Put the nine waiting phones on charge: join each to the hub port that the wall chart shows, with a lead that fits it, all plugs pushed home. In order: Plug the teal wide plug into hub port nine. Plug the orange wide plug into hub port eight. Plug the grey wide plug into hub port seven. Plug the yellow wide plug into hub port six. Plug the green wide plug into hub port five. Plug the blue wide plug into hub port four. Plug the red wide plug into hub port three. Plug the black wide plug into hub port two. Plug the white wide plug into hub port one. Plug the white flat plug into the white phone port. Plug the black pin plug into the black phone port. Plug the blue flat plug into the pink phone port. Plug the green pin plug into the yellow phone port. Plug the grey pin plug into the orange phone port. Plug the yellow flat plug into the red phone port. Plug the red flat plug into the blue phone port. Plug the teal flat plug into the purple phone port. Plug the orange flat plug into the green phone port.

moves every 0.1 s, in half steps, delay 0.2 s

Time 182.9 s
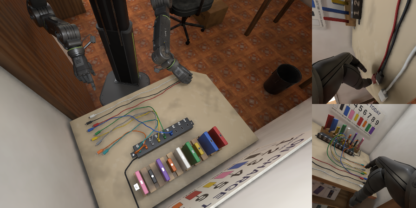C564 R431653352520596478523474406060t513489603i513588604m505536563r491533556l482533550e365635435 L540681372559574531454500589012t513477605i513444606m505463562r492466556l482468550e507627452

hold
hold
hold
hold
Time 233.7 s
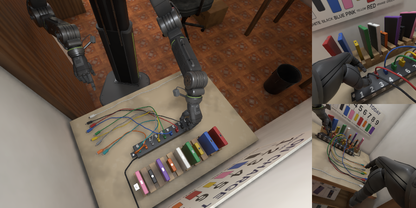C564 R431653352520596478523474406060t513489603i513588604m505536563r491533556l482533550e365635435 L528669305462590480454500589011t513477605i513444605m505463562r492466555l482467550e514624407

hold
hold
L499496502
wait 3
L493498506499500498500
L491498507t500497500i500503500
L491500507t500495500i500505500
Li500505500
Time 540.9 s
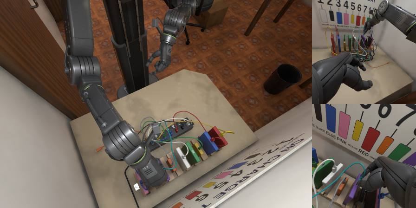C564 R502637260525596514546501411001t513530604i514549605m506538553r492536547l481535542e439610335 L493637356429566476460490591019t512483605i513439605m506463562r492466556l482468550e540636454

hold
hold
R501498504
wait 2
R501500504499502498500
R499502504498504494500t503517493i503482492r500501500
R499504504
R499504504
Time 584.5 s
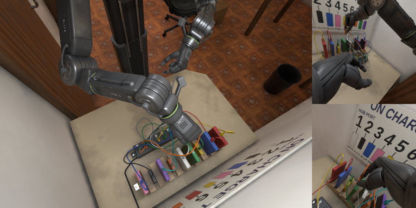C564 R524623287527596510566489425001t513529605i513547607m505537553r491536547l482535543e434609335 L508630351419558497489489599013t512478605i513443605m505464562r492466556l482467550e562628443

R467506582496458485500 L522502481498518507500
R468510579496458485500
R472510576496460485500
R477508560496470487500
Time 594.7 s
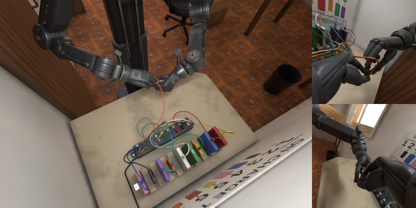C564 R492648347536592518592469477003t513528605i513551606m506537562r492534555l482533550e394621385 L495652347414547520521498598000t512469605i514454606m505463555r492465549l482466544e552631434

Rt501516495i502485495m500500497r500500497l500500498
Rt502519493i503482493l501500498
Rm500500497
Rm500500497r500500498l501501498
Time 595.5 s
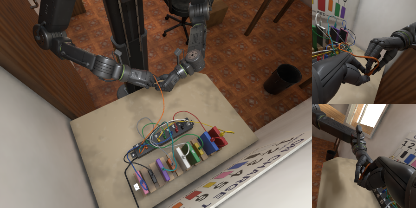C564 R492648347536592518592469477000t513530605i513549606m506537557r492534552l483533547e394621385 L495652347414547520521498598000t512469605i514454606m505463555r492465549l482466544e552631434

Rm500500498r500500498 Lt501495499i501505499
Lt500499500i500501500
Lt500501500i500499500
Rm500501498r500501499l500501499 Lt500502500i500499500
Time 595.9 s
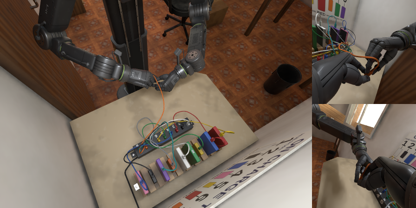C564 R492648347536592518592469477000t513530605i513549606m506537555r492533549l482533545e394621385 L495652347414547520521498598000t512469605i514454606m505463555r492465549l482466544e552631434

Lt500502500i499498500
Lt500502500i499495500
Lt501507499i499487498m500501503r500500502l500501502
Rr500501499l500501499 Lt501508499i499483497m500500505r500501504l501502503
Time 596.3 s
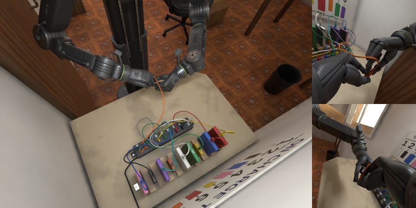C564 R492648347536592518592469477001t513530605i513549606m506538553r492534548l482534544e394621385 L495652347414547520521498598001t511472605i514454606m505463555r492465549l482466544e552631434

Lt501504499i499489498m500500503r500501503
Li499497500m500500502l501501502
L507494502i500503501m500500503r500500502
L519486501499498498500m500500502l500500502
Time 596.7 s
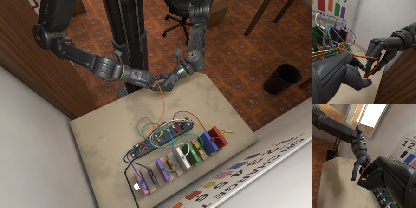C564 R492648347536592518592469477001t513530605i513549606m506538552r492535547l482535543e394621385 L495652347414547520521498598015t512479604i513440604m505463559r492466552l482467547e552631434

L535470499499494498500m500500502
L549454499501490496500m500500502r500500502
R500486500 L558438500503486495500l500500501
R500464492501504502500 L561428504502482493500
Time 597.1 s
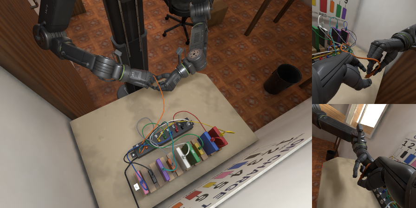C564 R492648347536592518592469477001t513530605i513549606m506538552r492535547l482535543e394621385 L497650347414548519520497598013t513478604i513443605m505463561r492466554l482468549e554630435

R504438476501508502500 L558426507504480493500
R509416458501514502500 L550430507502480493500
R519408441500522500500e535512447 L527442515504476491500
R530412423502528499500e553520437 L495458526505468488500
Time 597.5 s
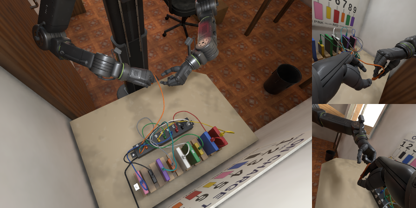C564 R492643346535592518592470475001t513530605i513549606m506538552r492535547l482535543e394620383 L507639346415551511510495599013t513478604i513443605m505463562r492466555l482468550e561628438

R541424410502532499500e572522430 L464472541508462485500
R551442399502536501500e583520425 L446480546508458485500
R557458393502538501500e592516429 L438492544506456484500
R562474387502538501500e598514435 L432506540506456484500
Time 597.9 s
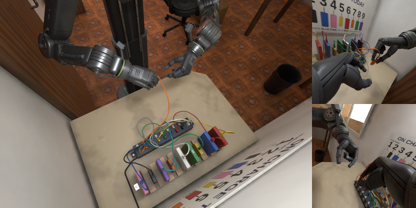C564 R497629333537592514587470462001t513530605i513549606m506538552r492535547l482535543e402623373 L509632349418557499493492599013t513478604i513443605m505463562r492466555l482468550e563628443

R564482387502538501500 L434522531504460486500
R566486386502538501500e591494431 L440536517504472491500
R568484387505538503500e583478425 L456536506503484495500
R568484386507538504500 L476526503
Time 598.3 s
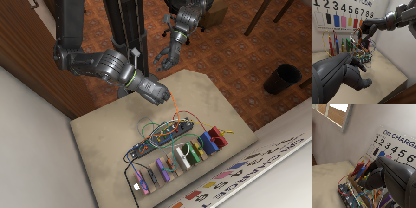C564 R507623314538592508578472443001t512530605i513549606m506538552r492535547l482535543e418625361 L498632356426564481467490594013t513478604i513443605m505463562r492466555l482468550e549634450

R568480386512536507500
R568478386517534508500e592444420
R564492393519532509500e587438426
R554524402522530511500
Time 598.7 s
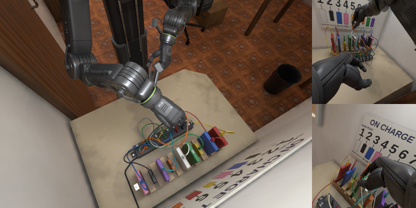C564 R518621294538593505564478427001t512530605i513549606m506538552r492535547l482535543e433621348 L493637356429566476460490591013t513478604i513443605m505463562r492466555l482468550e541635453

R539556425519524509500 L499498502
R524578454514516506500
R513584480507510504500
R503578497503506503500
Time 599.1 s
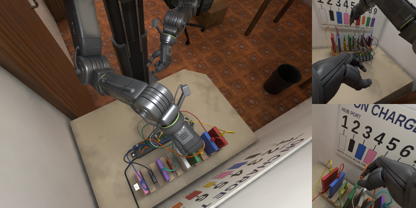C564 R527623276534593511552491415001t512530605i513549606m506538552r492535547l482535543e447612337 L493637356429566477460490591013t513478604i513443605m505463562r492466555l482468550e541636453

R499558504
R497534505501500502500
R499514502
hold
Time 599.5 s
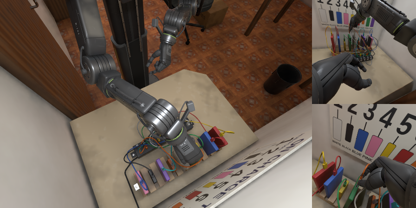C564 R529636274532594513548496412001t512530605i513549606m506538552r492535547l482535543e450613339 L493637356429566477460490591013t513478604i513443605m505463562r492466555l482468550e541636453

hold
hold
hold
hold
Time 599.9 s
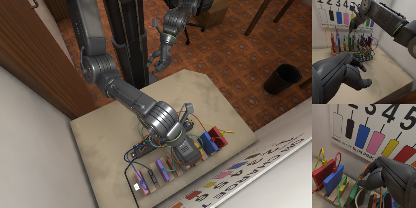C564 R529638274532594514548496412001t512530605i513549606m506538552r492535547l482535543e450613339 L493637356429566477460490591013t513478604i513443605m505463562r492466555l482468550e541636453

L501500502
hold
hold
hold
R501500504498502501500 L501500502
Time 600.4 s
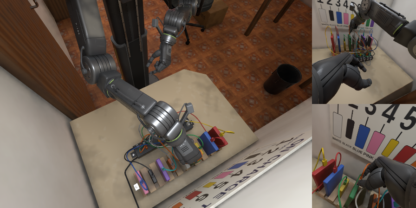C564 R528638274532594514548496412001t512530605i513549606m506538552r492535547l482535543e450613339 L493637356429566477460490591013t513478604i513443605m505463562r492466555l482468550e541636453

R501502504496504499500
R502504506
R501504504
R501502504
R499504502
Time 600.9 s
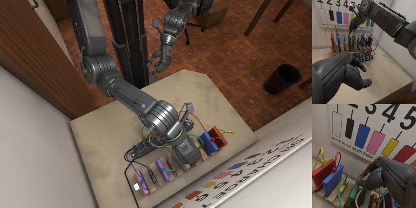C564 R529638274532594512547495412001t512530605i513549606m506538552r492535547l482535543e450614340 L493637356429566477460490591013t513478604i513443605m505463562r492466555l482468550e541636453

hold
R499504502
hold
hold
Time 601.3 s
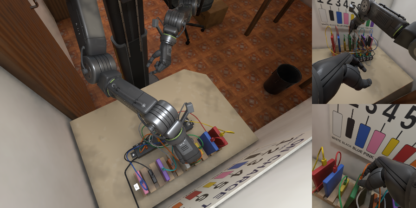C564 R529639274533594511547495412001t512530605i513549606m506538552r492535547l482535543e450614340 L493637356429566477460490591013t513478604i513443605m505463562r492466555l482468550e541635453

R501504504501500502500t503524489i505476488r499501500
R501504504499500502500t503527488i505473487
Rt503527487i505473486
R501506504499500502500
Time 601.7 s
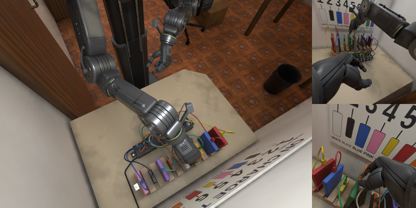C564 R529639274532594511547495412000t512531604i513549606m506538552r492535547l482535543e450614340 L493637356429566477460490591013t513478604i513443605m505463562r492466555l482468550e541635453

Ri505473486
hold
R501506502501500502500
hold
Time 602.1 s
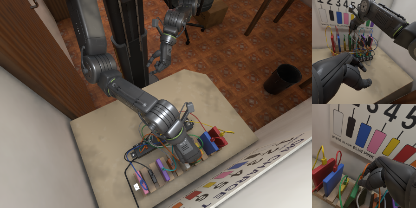C564 R529639274531594510547494412000t511531604i514549606m506538552r491536547l482535543e450614340 L493637356429566477460490591013t513478604i513443605m505463562r492466555l482468550e541635453

hold
hold
R501506504499500502500
R501506504499500504500
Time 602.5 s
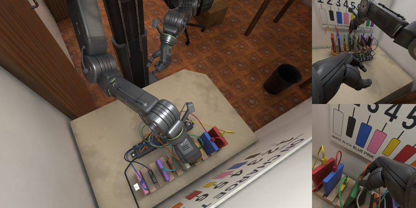C564 R529639274531595510547495412000t511531604i514549606m506538552r491536547l482535543e450614340 L493637356429566477460490591013t513478604i513443605m505463562r492466555l482468550e541635453

hold
R501508504499500504500t505525488i505474486
R501508502499500502500
hold
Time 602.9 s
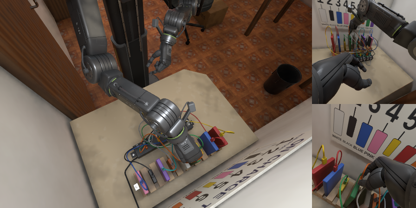C564 R529639274529595510547495412000t511531604i514549606m506538552r491536547l482535543e450614340 L493637356429566477460490591013t513478604i513443605m505463562r492466555l482468550e541635453

hold
hold
hold
R499506502500502500500
R499506504500510500500t503523490i504476489
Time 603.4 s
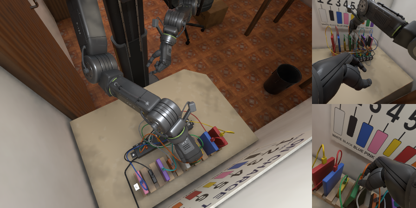C564 R529639274529595509547494412000t512531604i513549605m506538552r491536547l482535543e451614340 L493637356429566477460490591013t513478604i513443605m505463562r492466555l482468550e541635453

R499504504500516500500t503522491i504478490
R499504504500518500500t503520492i504479491
R499504502500514500500i503479491
Rt503519493i503480492
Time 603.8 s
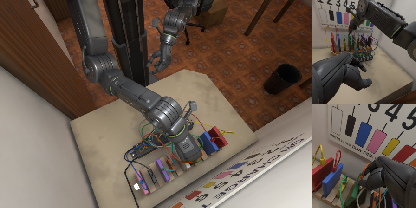C564 R529639274529595507542494409000t512531604i514549606m506538552r491536547l482535543e451615341 L493637356429566477460490591013t513478604i513443605m505463562r492466555l482468550e541636453

Rt503518493
R499504502i503481492
hold
hold
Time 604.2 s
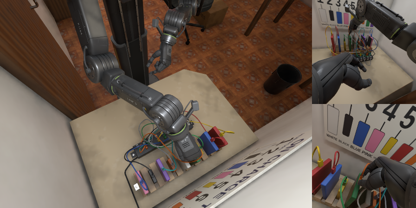C564 R529639274530595506537494407000t512531604i516549606m506538552r491536547l482535543e451615342 L493637356429566477460490591013t513478604i513443605m505463562r492466555l482468550e541636453

R501502502
Rt505515495i493486494
hold
hold
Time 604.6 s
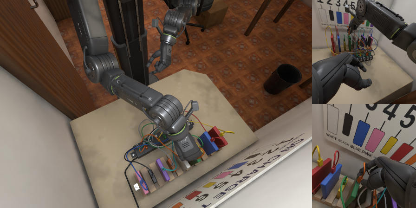C564 R529639274530595506537494407000t506536602i523545605m506538552r491536547l482535543e451615342 L493637356429566477460490591013t513478604i513443605m505463562r492466555l482468550e541636453

Ri499483493
hold
hold
hold
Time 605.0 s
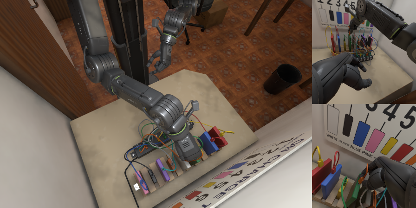C564 R529639274530595506537494407000t503535602i518546606m506538552r491536547l482535543e451615342 L493637356429566477460490591013t513478604i513443605m505463562r492466555l482468550e541635453

Rt511512496i497487494
R501500502t510510497i496489495
Rt510509498i497490496
R499498502t512509498
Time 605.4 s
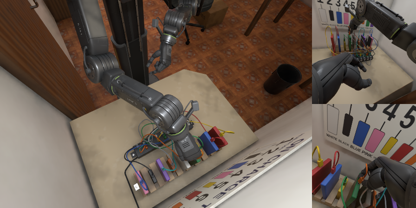C564 R529639274530595506537494407000t502535602i517546606m506538552r491536547l482535543e451615342 L493637356429566477460490591013t513478604i513443605m505463562r492466555l482468550e541636453

R499498502t512510498i502490496
R499496502t511510498
Ri501490497
Rm500500501
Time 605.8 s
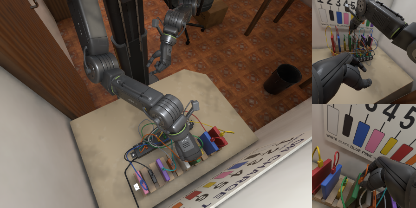C564 R529639274529595506537494407000t506531604i514547606m506538552r491536547l482535543e451615342 L493637356429566477460490591013t513478604i513443605m505463562r492466555l482468550e541636453

Rt506511497
Rl500500501
hold
hold
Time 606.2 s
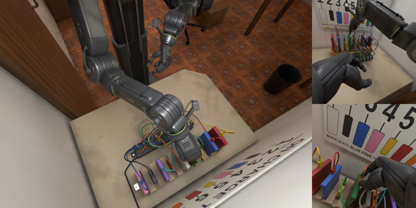C564 R529639274530595506537494407001t509530605i513549607m506538553r491536547l482535543e451615342 L493637356429566477460490591013t513478604i513443605m505463562r492466555l482468550e541636453

R499500502500502500500t504512497i502488496
Rl501500500
R499502502t504513496i502487495
R499502504501502502500
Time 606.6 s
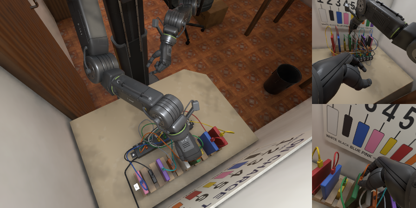C564 R529639274530595506537494407001t509530605i514549607m506538553r491536547l481535543e451615342 L493637356429566477460490591013t513478604i513443605m505463562r492466555l482468550e541636453

R499504502
R501504502500502500500
hold
hold
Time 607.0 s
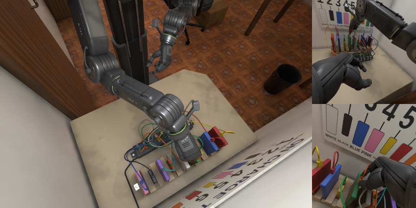C564 R529639274529596506536495407001t509530605i514549606m506538553r491536547l482535543e452615342 L493637356429566477460490591013t513478604i513443605m505463562r492466555l482468550e541635453

hold
hold
R501502504
R503502503
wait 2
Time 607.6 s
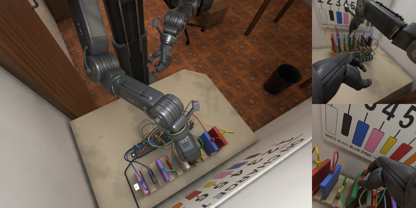C564 R529639274529595505536494407001t509530605i514549606m506538553r491536547l482535543e452615342 L493637356429566477460490591013t513478604i513443605m505463562r492466555l482468550e541635453

hold
Rt504514496m500500499l500500499
R498504501498500499500i502486495
hold
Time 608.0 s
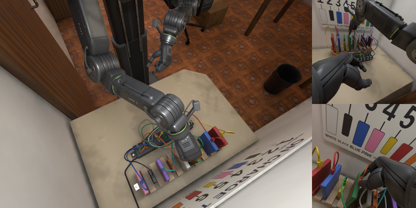C564 R529639274529595505536494407001t509530605i514549606m506538553r491536547l482535543e452615342 L493637356429566477460490591013t513478604i513443605m505463562r492466555l482468550e541636453

R498504501497500497500
R498504501498500499500
hold
hold
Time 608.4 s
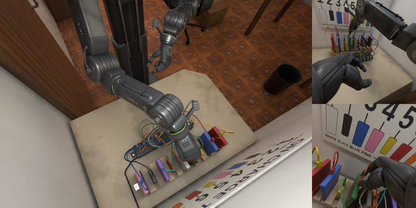C564 R529639274530595504536493407001t509530605i514548606m506538552r491536547l481535542e451616342 L493637356429566477460490591013t513478604i513443605m505463562r492466555l482468550e541635453

hold
R501504502500494500500t505516495i502485495
R501504502500490500500
R502504501500484500500i501485494
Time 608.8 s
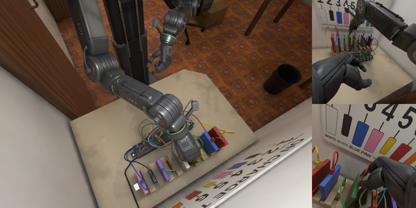C564 R529639274530595504536492407001t509530605i514548606m506538552r491536547l481535542e451616342 L493637356429566477460490591013t513478604i513443605m505463562r492466555l482468550e541635453

R502504501500484500500
R501504502500488500500
hold
hold
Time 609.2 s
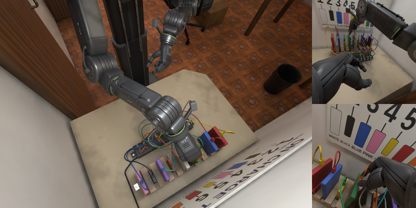C564 R529639274530595506542492410001t509530605i513549606m506538552r491536547l481535542e451615341 L493637356429566477460490591013t513478604i513443605m505463562r492466555l482468550e541635453

R501506502
hold
hold
R501502502500504500500
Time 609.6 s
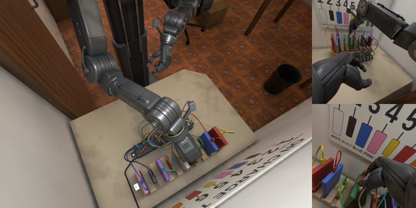C564 R529639274530595506545492411001t509530605i513549606m506538552r491536547l481535542e450615341 L493637356429566477460490591013t513478604i513443605m505463562r492466555l482468550e541635453

R501502502500512500500
R501502502500520500500t504515495i502486495
R499502502500524500500
R499502504500524500500
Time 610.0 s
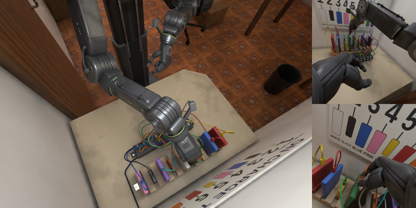C564 R529639274530595506543492410001t509530605i513549606m506538552r491536547l481535542e450615341 L493637356429566477460490591013t513478604i513443605m505463562r492466555l482468550e541636453

R501504504500520500500
Rt504514496
R501506502
hold
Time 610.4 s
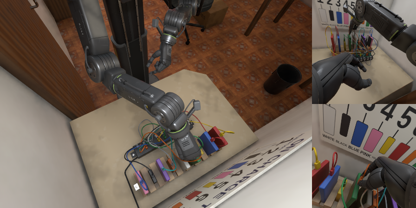C564 R529639274531595502531492405001t509530605i513549606m506538552r491536547l481535542e452617343 L493637356429566477460490591013t513478604i513443605m505463562r492466555l482468550e541636453

hold
R500506500500492500500t505516495i503485495
R500506500500486500500
R500506500500480500500i503484494
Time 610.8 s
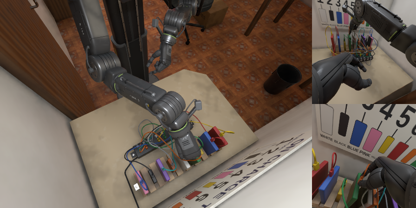C564 R529639274531595501528492404001t509530605i513549606m506538552r491536547l481535542e453617344 L493637356429566477460490591013t513478604i513443605m505463562r492466555l482468550e541635453

R500506500500476500500
R500506500500474500500
R501506502500474500500
hold
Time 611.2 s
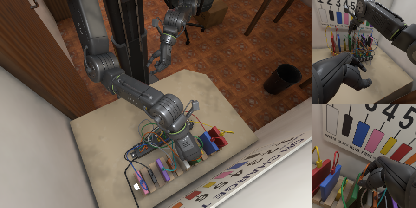C564 R529639274531595504537492408000t510530605i515549606m506538552r491536547l481535542e451616342 L493637356429566477460490591013t513478604i513443605m505463562r492466555l482468550e541635453

hold
hold
R501504502
hold
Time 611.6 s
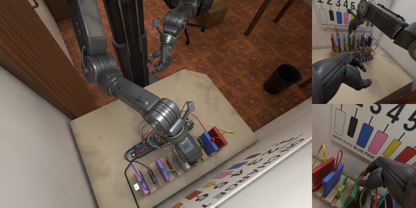C564 R529640274530595507547492412000t510530605i515549606m506538552r491536547l481535542e450614341 L493637356429566477460490591013t513478604i513443605m505463562r492466555l482468550e541635453

hold
hold
hold
R501504502502492499500t504514496i501486495
R501504502502486499500
